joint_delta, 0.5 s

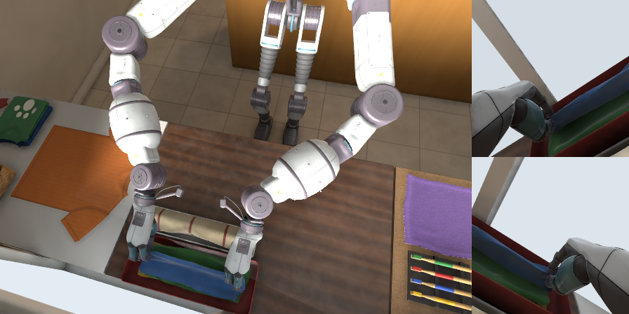R joints 107 36 -102 66 24 -29 79, 1042 -257 844, 40 0 -92, 92 0 40, 0, tips 22 57 152, 29 75 154, 6 70 153. L joints 97 19 -82 63 15 -46 72, 1041 36 843, 40 0 -92, -92 -1 -40, 0, tips 22 -55 150, 29 -72 154, 6 -69 153. Torso joints 435. Base. Camera 1101 118 1812, -42 -17 -89, -26 96 -7

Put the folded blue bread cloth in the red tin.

R550464415445749512341500t503524488i500482493m500494497 L524478485445652489399500t503482492i499519493m500506497 B500500500
